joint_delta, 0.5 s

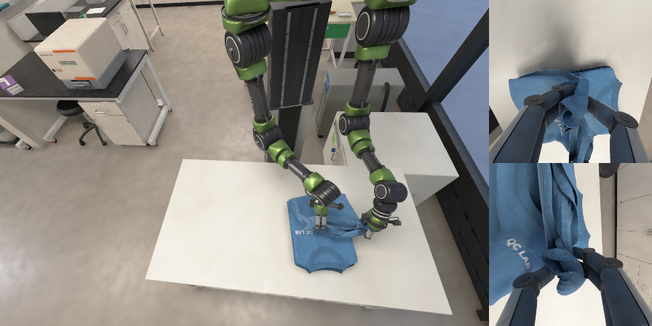R joints -26 12 86 13 -105 43, 531 -9 1005, 44 -4 -90, 86 -26 43, 1, tips 0 -9 144, 12 8 147, -12 9 147. L joints -3 9 89 14 -66 158, 567 172 1005, -9 1 -100, 91 -40 -8, 2, tips 0 19 143, 12 0 145, -12 0 145. Torso joints 844. Base. Camera 804 -296 1960, -56 1 -83, 13 99 -8

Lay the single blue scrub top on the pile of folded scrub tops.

R518492502493498480499t500528483i500476487m500477487 L478496497485512527499t500474487i500520488m500521487 B500500500
